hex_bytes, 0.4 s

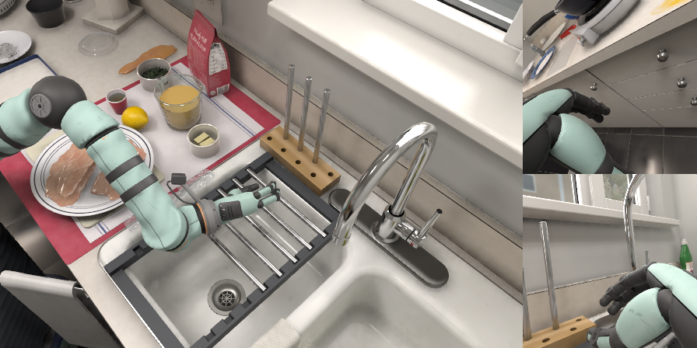R 10 677 494, 50 42 76, 85 -42 -32, 26, tips 12 20 104, 18 59 105, 4 58 105. L -1185 734 863, 0 100 0, -6 0 -100, 81, tips 13 10 103, 18 -89 104, 3 -89 105. Base. Camera 775, 1 79 61, 100 -1 0

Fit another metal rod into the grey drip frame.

966925A1E532AC9C2EAE1800800800800800800800800800800800800800800800000800800800800800800800800800800800800
